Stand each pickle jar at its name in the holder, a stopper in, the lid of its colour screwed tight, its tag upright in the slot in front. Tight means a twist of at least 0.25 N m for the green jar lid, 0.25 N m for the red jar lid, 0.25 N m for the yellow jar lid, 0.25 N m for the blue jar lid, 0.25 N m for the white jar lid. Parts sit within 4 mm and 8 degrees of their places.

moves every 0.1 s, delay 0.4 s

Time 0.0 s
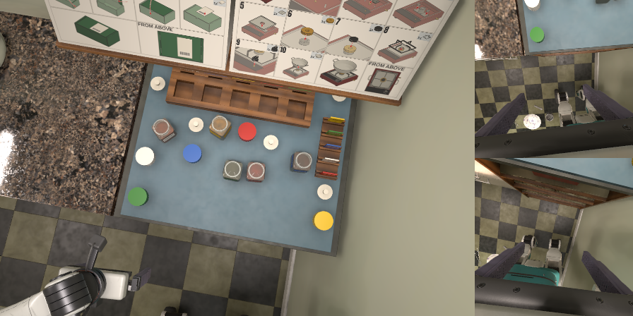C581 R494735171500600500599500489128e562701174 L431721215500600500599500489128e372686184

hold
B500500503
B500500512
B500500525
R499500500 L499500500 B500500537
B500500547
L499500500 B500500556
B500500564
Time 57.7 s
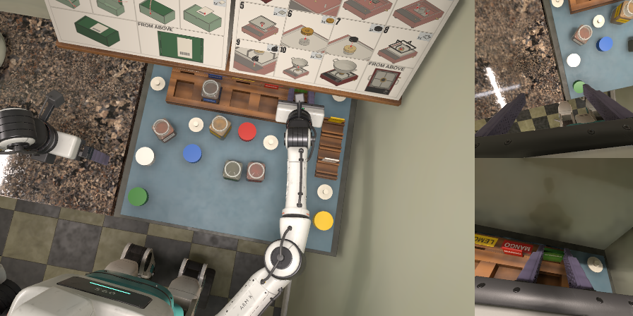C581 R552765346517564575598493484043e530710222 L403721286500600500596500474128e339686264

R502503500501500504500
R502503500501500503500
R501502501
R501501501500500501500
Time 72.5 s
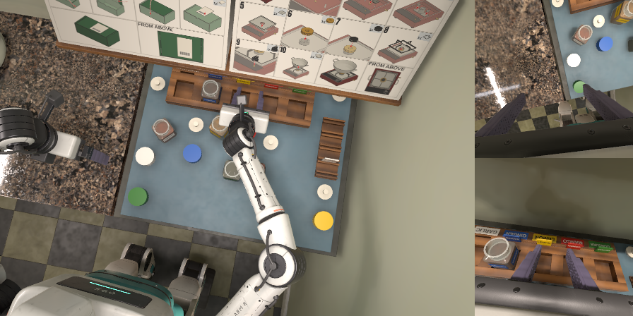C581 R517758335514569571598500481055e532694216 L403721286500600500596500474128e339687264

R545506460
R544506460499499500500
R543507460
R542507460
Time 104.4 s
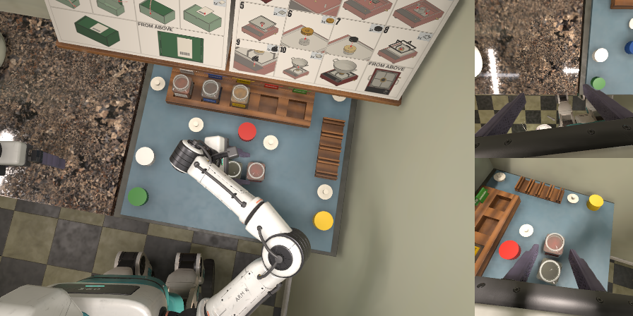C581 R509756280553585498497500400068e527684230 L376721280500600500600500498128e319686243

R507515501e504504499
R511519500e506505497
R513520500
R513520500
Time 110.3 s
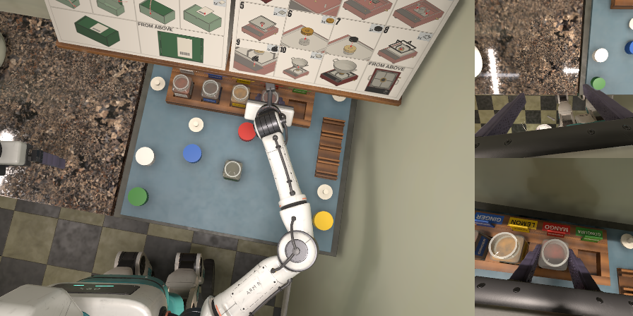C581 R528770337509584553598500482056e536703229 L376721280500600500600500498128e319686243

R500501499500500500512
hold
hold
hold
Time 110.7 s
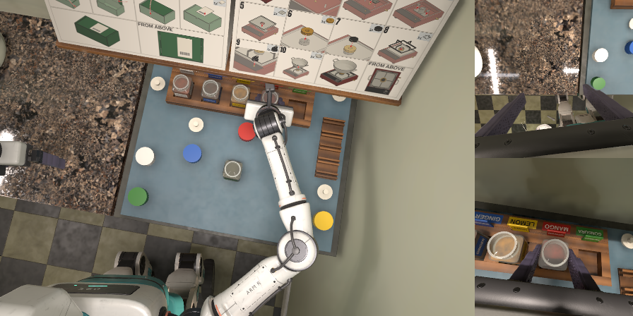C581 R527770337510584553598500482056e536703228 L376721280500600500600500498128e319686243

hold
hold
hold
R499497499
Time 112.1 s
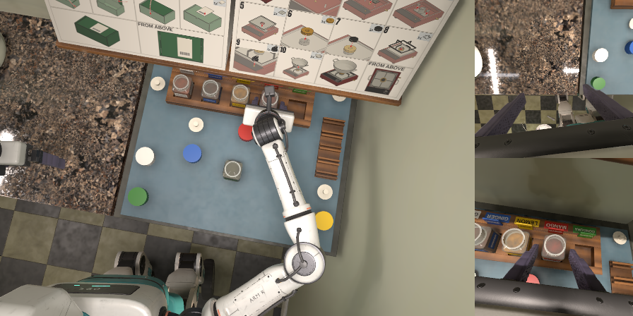C581 R526756329510584553598500482068e540698221 L376721280500600500600500498128e319687243

R472494471499532500500e478477517
R471499469499533500500e474480521
R471503467499534500500e472484523
R471505465499534500500e470487523
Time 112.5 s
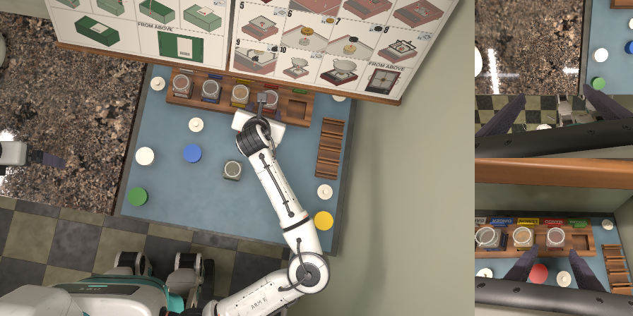C581 R519749320523584549590500457068e538691221 L376721280500600500600500498128e319686243

R471508463499534501500e470491523
R473511461499535501500e472495521
R475512461499535501500e474499519
R478513465499531500500e479502515
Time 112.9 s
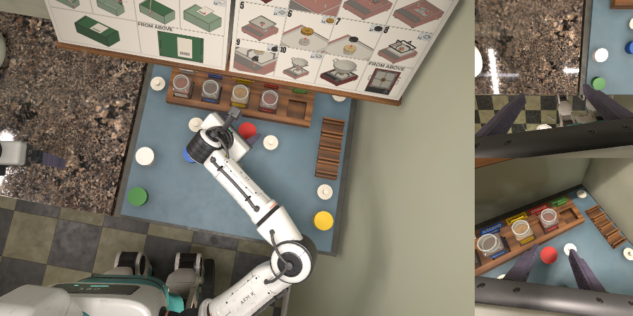C581 R507748306544584531558500419068e526684230 L376721280500600500600500498128e319686243

R483512471499527500500
R490508481500519501500
R495504490500512501500
R498502495
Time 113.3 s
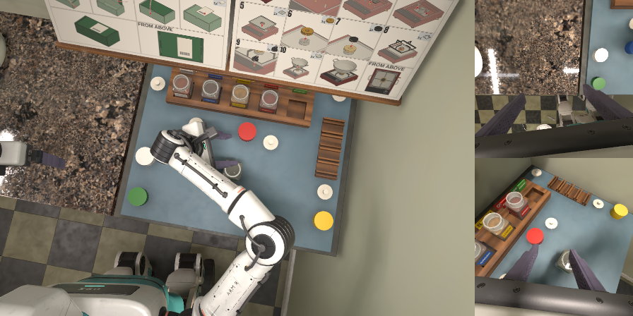C581 R496753289553585505510500401068e515683238 L375722280500600500600500498128e319687243

R499501499
R500500500500500500500
hold
hold
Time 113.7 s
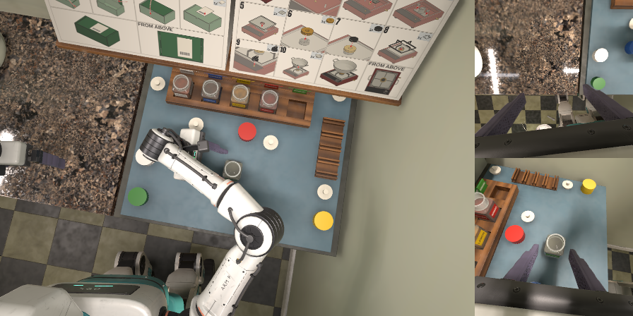C581 R492756282552585492484500401068e513684240 L376721280500600500600500498128e319687243

R499501502500503500500
R499502503500505500500
R502505501
R505508499
R508514498
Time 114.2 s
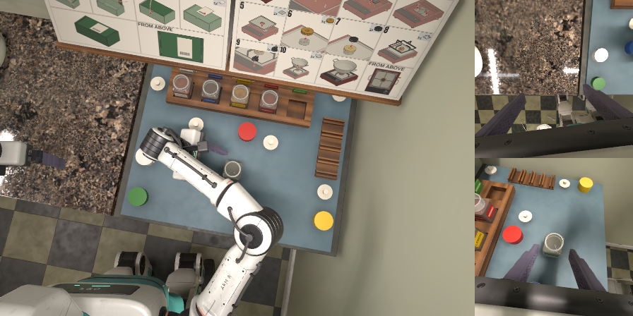C581 R491756282552585491482500402068e512684241 L376721280500600500600500498128e319687243

R511519497
R513521497
R513520498
R513520498e508506498
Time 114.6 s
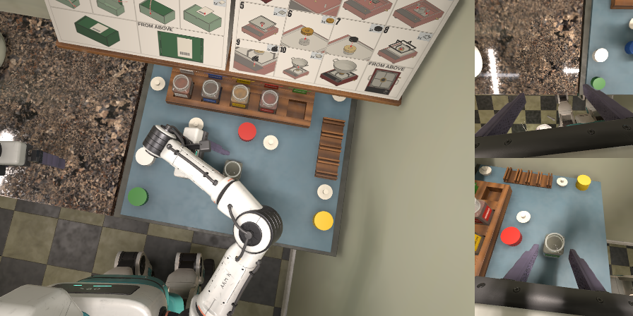C581 R493760282552585489480500402068e513686241 L376721280500600500600500498128e319687243

R512519498
R507513498
R503506499
hold
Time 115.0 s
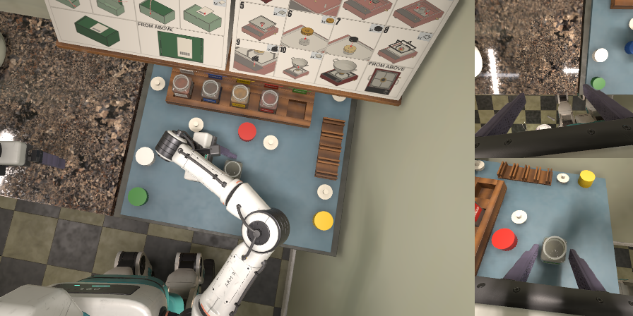C581 R499769281552585489480500402068e518690240 L376721280500600500600500498128e319686243

R500500500
hold
hold
R500500500500500500460
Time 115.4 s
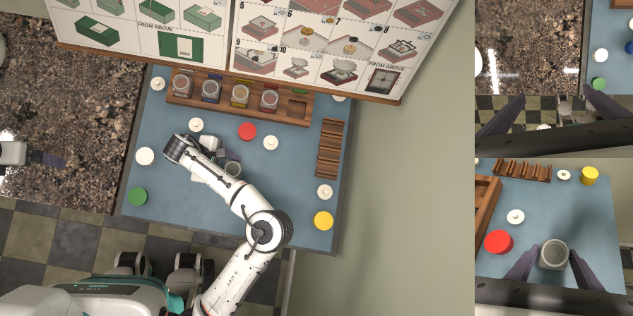C581 R501773280552585489480500402068e519691240 L376721280500600500600500498128e319686243

R500500500500500500460
R500500500500500500460
hold
R500500500500500500490
R500500500500500500490
R500500500500500500490
hold
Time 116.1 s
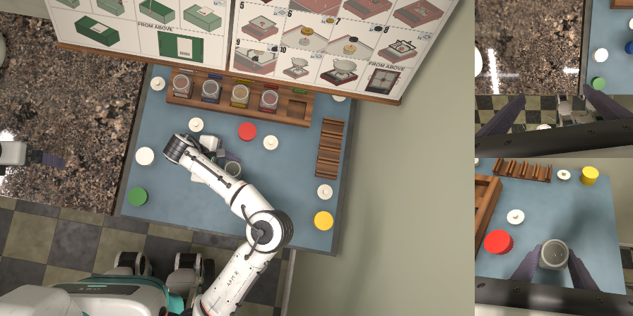C581 R501773280552585489480500402056e519691240 L376721280500600500600500498128e319686243

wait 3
R500497500
R501492501500499500500
R505484503500495500500
R511478507500488500500
R522475516500479500500
R532476524500472500500
R536480529500470500500e526496472
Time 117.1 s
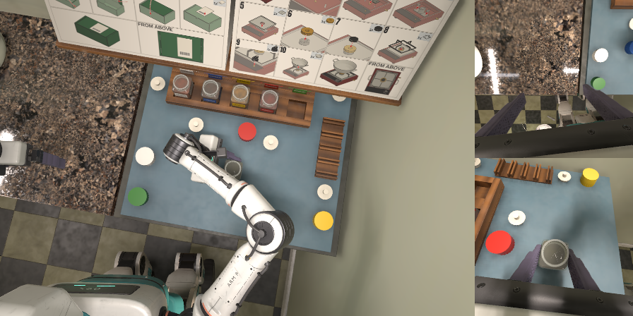C581 R502769281552585491483500401056e520690239 L376721280500600500600500498128e319686243

R537483531500469499500e525500473
R536485534500469499500e524505474
R535487535500470500500e521508477
R534490536500471500500e518511480
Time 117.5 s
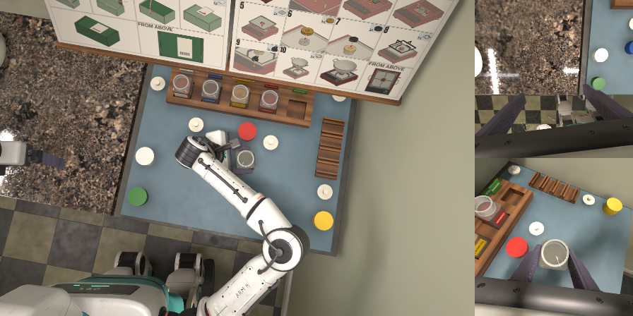C581 R515760291551585511522500402056e530688229 L376721280500600500600500498128e319687243

R532493537501471499500e514512485
R531496538501471499500e510512491
R529499538500472500500e506511496
R527502538501473500500e501510505
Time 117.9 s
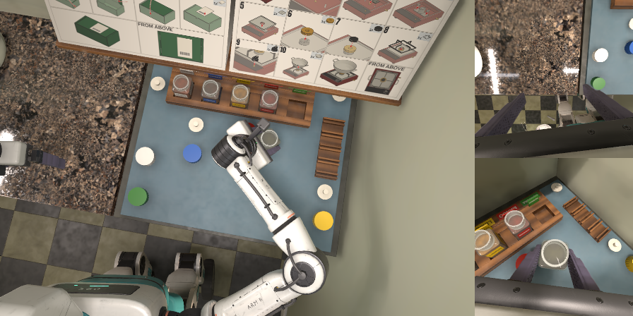C581 R530754306540585533563500422056e539691218 L376721280500600500600500498128e319686243

R525506536501474500500
R519509531501478499500
R513512524501483499500
R507512515501490500500
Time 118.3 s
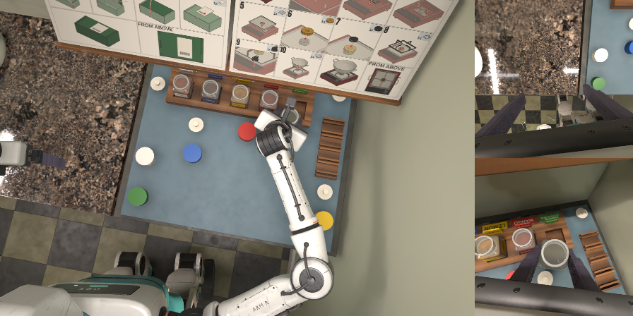C581 R544754322523585547590500456056e542696217 L376721280500600500600500498128e319686243

R503510507501495500500
R499505503
hold
hold
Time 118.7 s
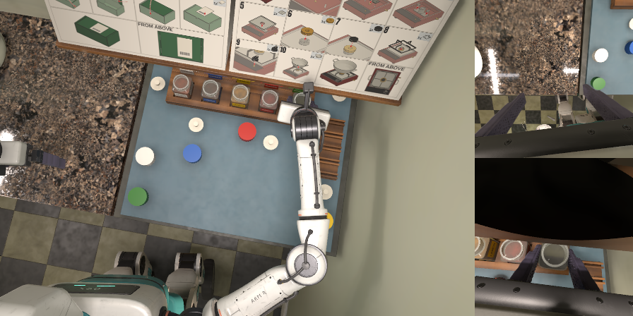C581 R551760333510585551598500480056e540701223 L376721280500600500600500498128e319686243

R499499500
hold
hold
R499503500
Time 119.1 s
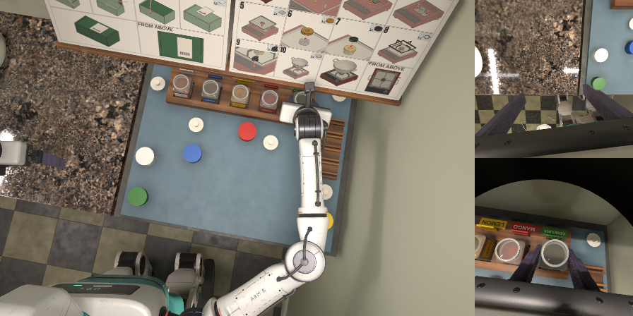C581 R551761333510585552598500482056e540702223 L376721280500600500600500498128e319686243

R498508500500500501500
R499511499
R500512499
R500512500
R500511500
R500507499
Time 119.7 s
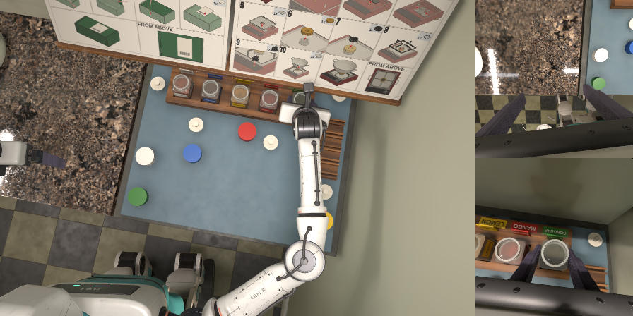C581 R550764334509585552598500482056e540704223 L376721280500600500600500498128e319686243

R500503499
hold
hold
hold
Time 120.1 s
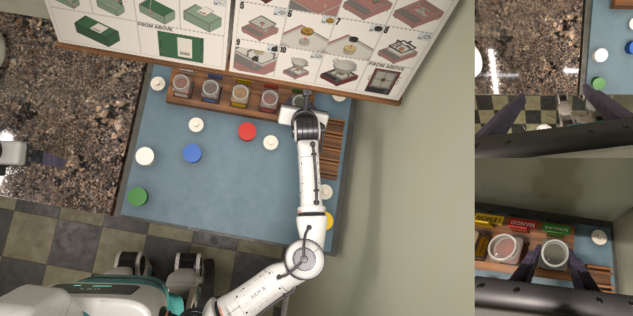C581 R550769334509585552598500482056e540705224 L376721280500600500600500498128e319686243

R500501500500500500514
R500501500500500500512
hold
hold
hold
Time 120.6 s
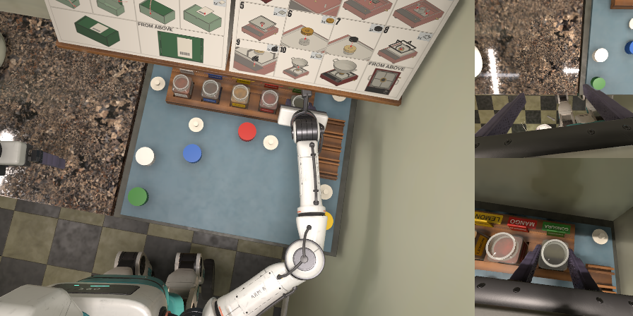C581 R550770333509585552598500482056e540706223 L376721280500600500600500498128e319686243

hold
hold
hold
hold
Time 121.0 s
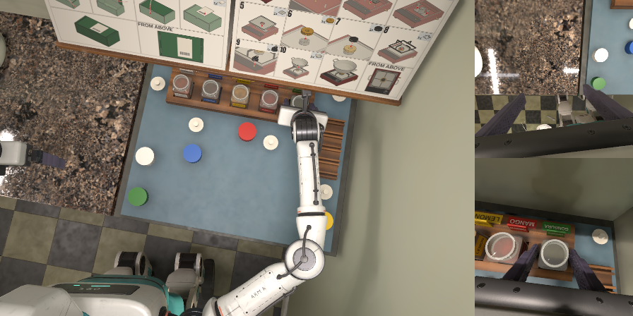C581 R550770334509585552598500482070e540706224 L376721280500600500600500498128e319686243

hold
R499497498
R499493496
R499487492
R498482489e506491487
R497477486e507490484
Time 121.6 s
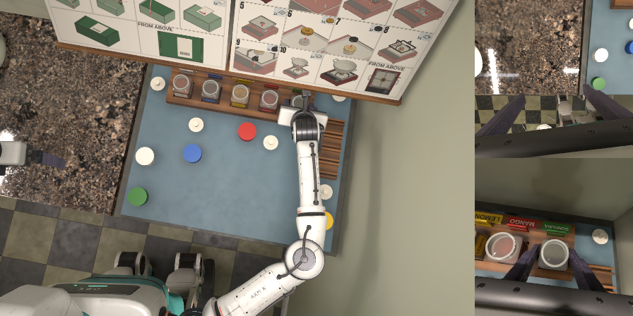C581 R550770333509585552598500482068e541705223 L376721280500600500600500498128e319686243

R498474484e507491484
R502474485500500500500e506492486
R510477489501501500500
R529483496505503499500
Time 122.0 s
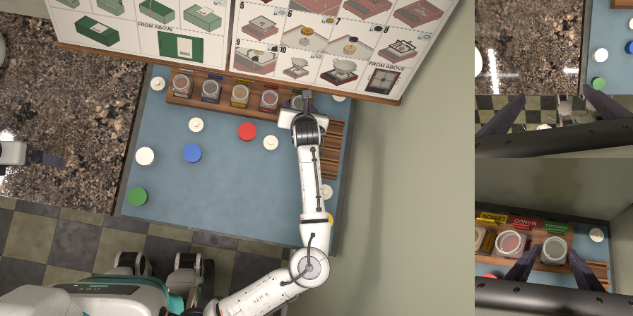C581 R549760328509585552598500482068e543702218 L376721280500600500600500498128e319686243

R547491505510504498500
R554504511513504497500
R550517515514504496500
R542527520513504496500
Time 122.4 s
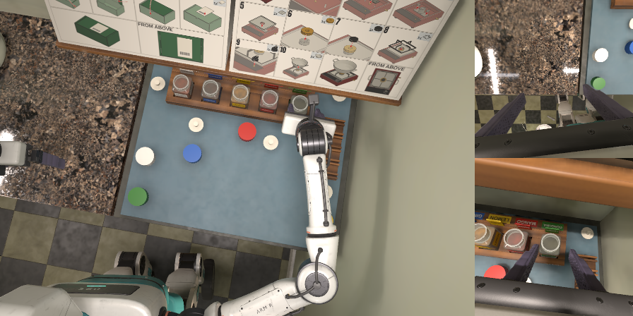C581 R555752324511583555598500480068e546701212 L375721280500600500600500498128e319686243

R534534522512503497500e497516513
R524534521510502497500e494514515
R516531519508501497500
R509522515505501498500
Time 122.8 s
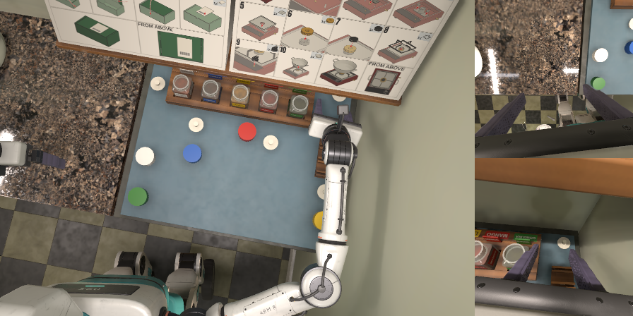C581 R578760332519569570597500474068e548708210 L376721280500600500600500498128e319686243

R504513510
R501506506
hold
hold
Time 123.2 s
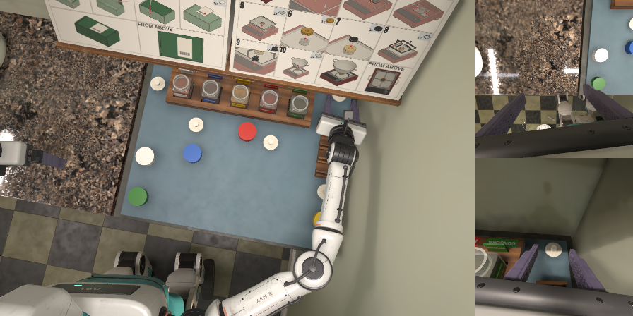C581 R585771338522561576596500472068e545714217 L376721280500600500600500498128e319687243

hold
R500502503501500500460
R501506507
R503508510
R503509511
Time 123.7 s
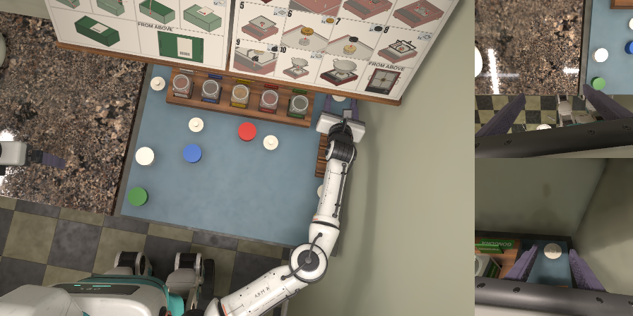C581 R585772340522561576596500472068e544716219 L376721280500600500600500498128e319687243

R503509511
R503508511
R502506507
R501504503
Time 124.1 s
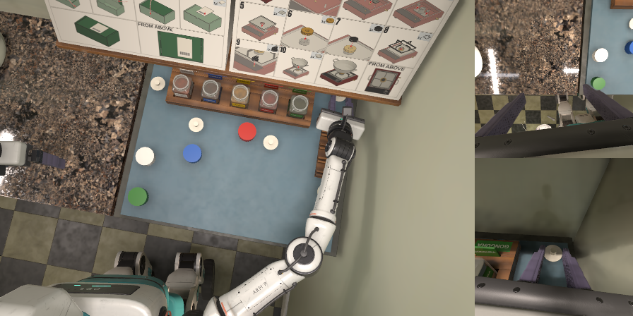C581 R586776344522560577596500472028e541720225 L376721280500600500600500498128e319687243

R501501501501500499500
hold
R501500500500500500500
hold
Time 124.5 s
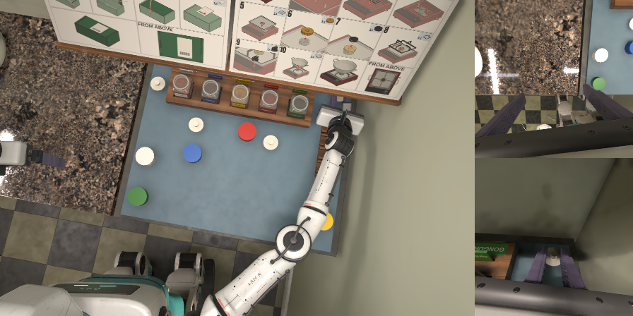C581 R587778347522560577596500472028e536724230 L376721280500600500600500498128e319687243

hold
R500500500500500500472
hold
hold
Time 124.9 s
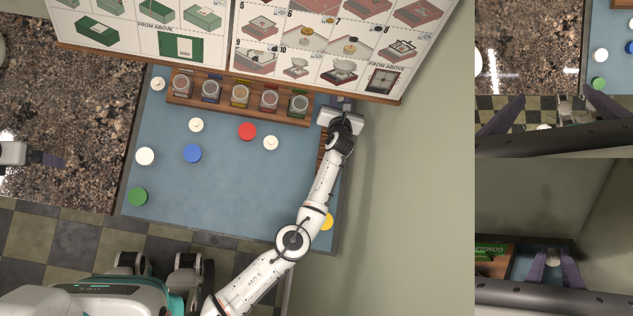C581 R587778347522560577596500472028e536724230 L376721280500600500600500498128e319687243

hold
hold
hold
hold
hold
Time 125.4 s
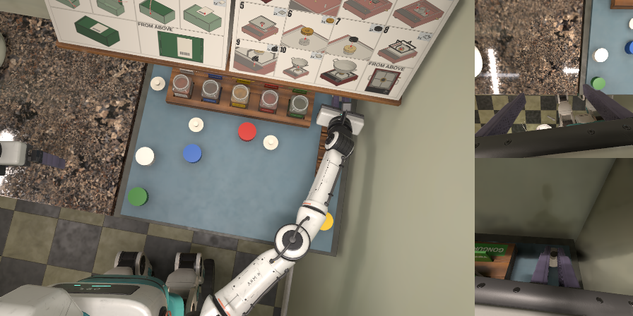C581 R587778347522560577596500473013e536724230 L376721280500600500600500498128e319687243

R501497500
R501493499
R499483498
R496472497
R490463490
R484460483500501500500e521465468
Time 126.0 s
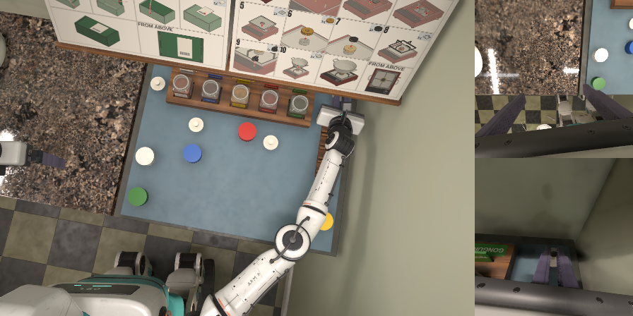C581 R587777347522560577596500472013e536723230 L376721280500600500600500498128e319687243

R479465479499504501500
R475472479499507501500e513479473
R471477481499510500500e509488477
R468479483500512500500
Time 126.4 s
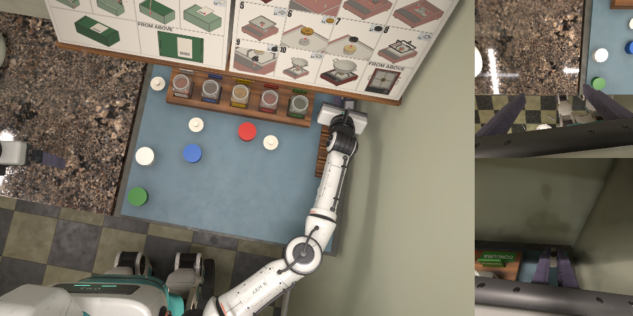C581 R583762343523559577596499471013e543712220 L376721280500600500600500498128e319686243

R463483486500514500500
R460489490500515500500
R462496496500513500500
R467502501500509500500
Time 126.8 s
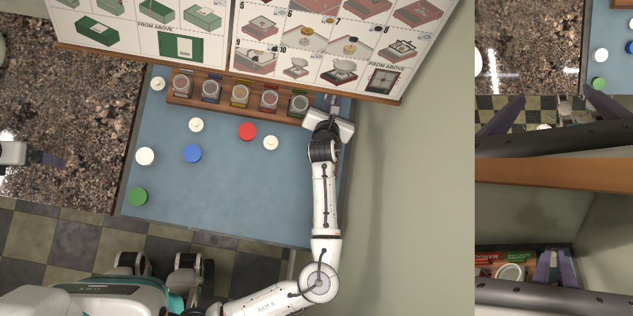C581 R571751334534560573591500458013e548705210 L376721280500600500600500498128e319687243

R476505503e490492516
R485504503499501500500e493494510
R493501502
hold
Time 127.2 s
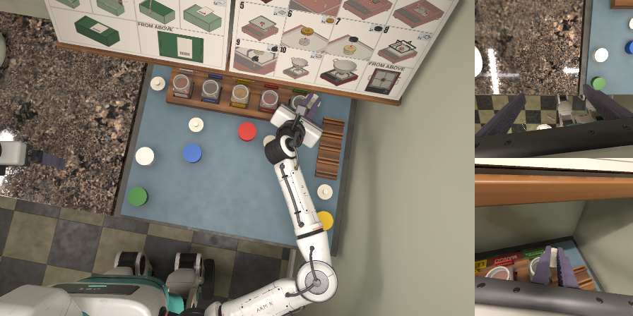C581 R553749332547559565581500442013e544701215 L376721280500600500600500498128e319686243

hold
R499504500501500500500
R499508500
R500509500
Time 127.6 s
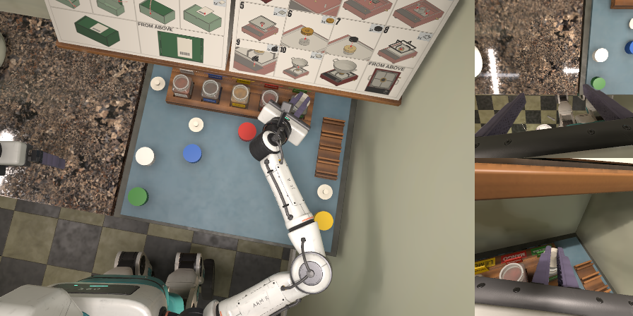C581 R551749332547560565581499441013e543700218 L376721280500600500600500498128e319686243

R500508500
R500507500
R500507500
R500505500
R500503500
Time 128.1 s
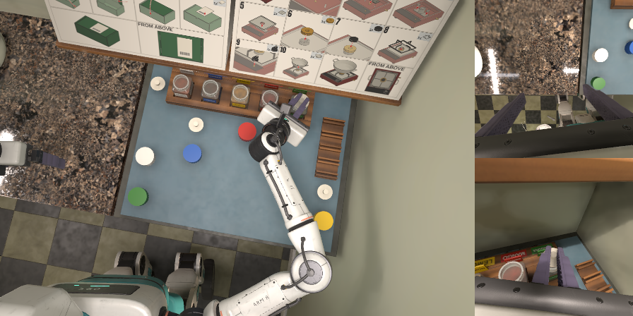C581 R551752332547559565581500441013e543701218 L376721280500600500600500498128e319686243

R500502500
hold
hold
R500501500500500501515
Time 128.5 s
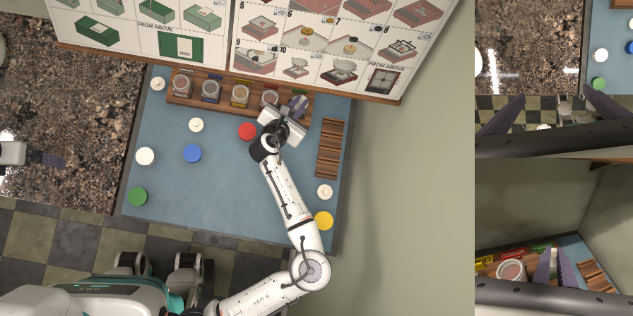C581 R551755332547559565581500441013e543702218 L376721280500600500600500498128e319686243

R500501500500500501514
hold
hold
R500501500
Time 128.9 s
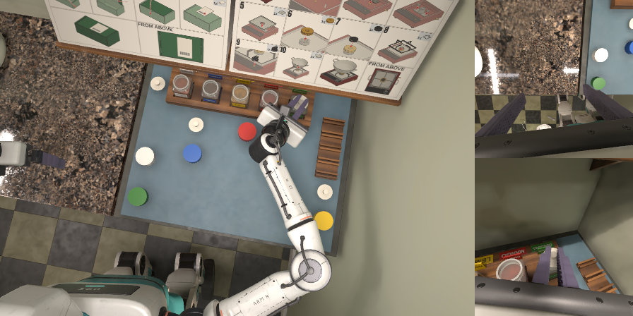C581 R551755332547559565581500441013e543702218 L376721280500600500600500498128e319686243

hold
hold
hold
hold
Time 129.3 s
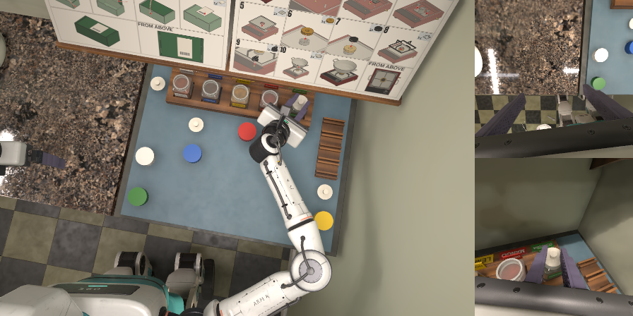C581 R551755332547560565581501441027e543702218 L376721280500600500600500498128e319687243

hold
R498498498
R496495495
R493491490
R492488486500501500500
R494489477499508500500
R499494468497516502500e499493499
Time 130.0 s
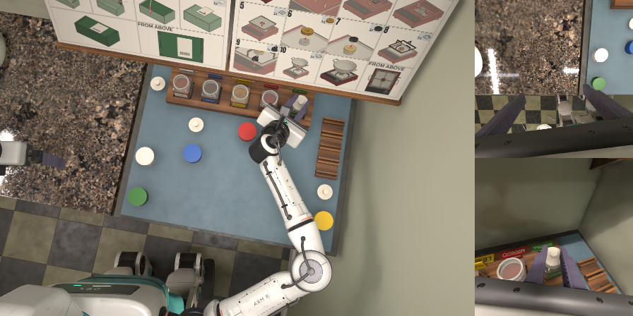C581 R550754331547560565581501441027e543702217 L376721280500600500600500498128e319686243

R509505459496524504500e497493503
R518515452495530505500e496495505
R522520449496533505500
R522521449496533506500
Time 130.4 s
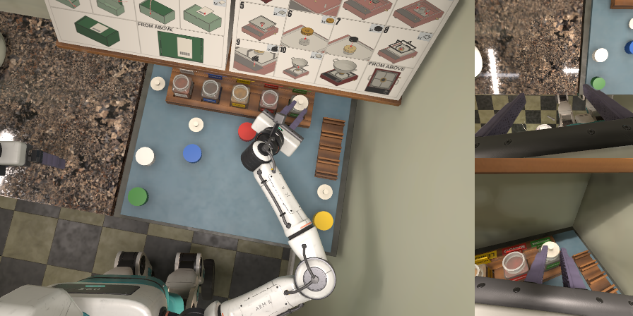C581 R547750321553561558573501432027e545700215 L376721280500600500600500498128e319686243

R522522449497533507500
R521521450498533506500
R519521450498533506500e502505498
R517520452499533506500e503504496
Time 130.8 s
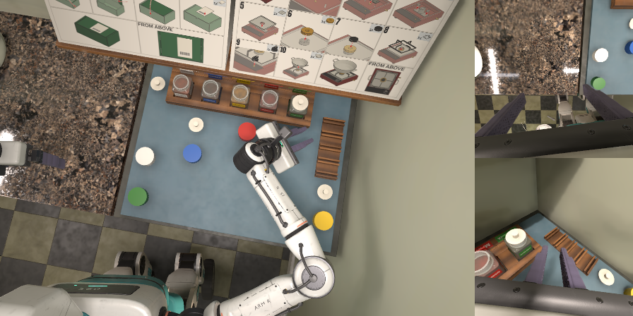C581 R557759297568570522529501404027e544701216 L375721280500600500600500498128e319686243

R514516458500530505500
R510513466500526504500
R506508478500519502500
R503504489500511500500
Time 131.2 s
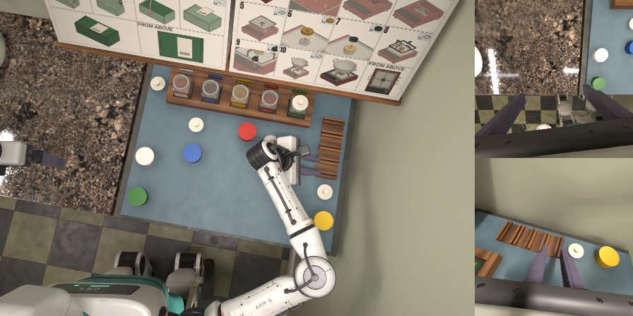C581 R564767278565576491486500401027e545703214 L376721280500600500600500498128e319686243

R501501495500505499500
R500500499
R500500501500500500500
hold
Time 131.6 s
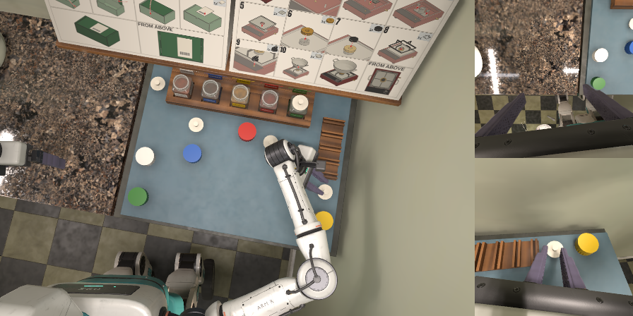C581 R567771267557578472457500410027e546706213 L376721280500600500600500498128e318686243

hold
R503503499
R506507498
R508510496
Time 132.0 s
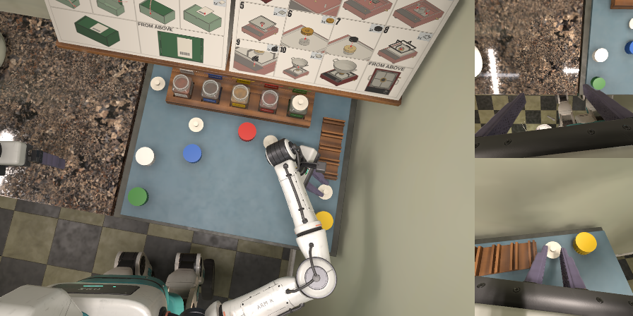C581 R567771267557578472456500410027e546706214 L376721280500600500600500498128e318686243

R509512495
R509513495
R509512496
R506508497
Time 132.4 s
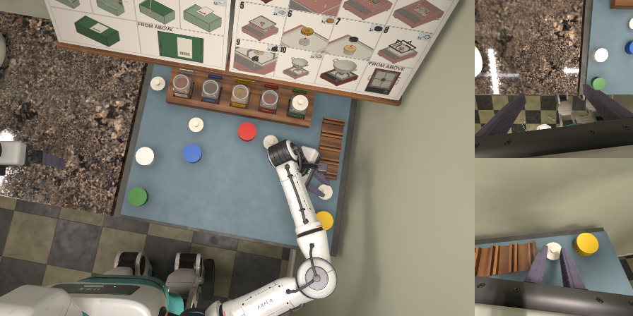C581 R570773266557578472456500410027e547707213 L376721280500600500600500498128e318686243

R503504499
hold
hold
R499500500
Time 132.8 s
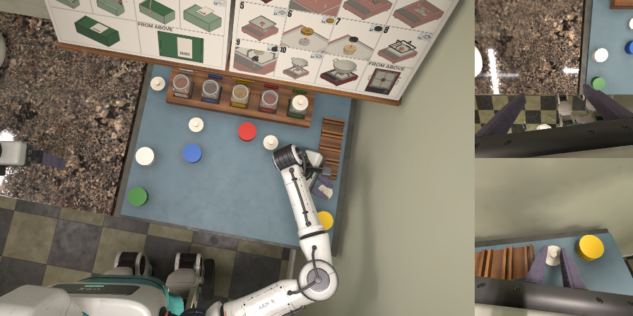C581 R573778264557578472456500410027e548709211 L376721280500600500600500498128e318686243

hold
hold
hold
R500500500500500501473
hold
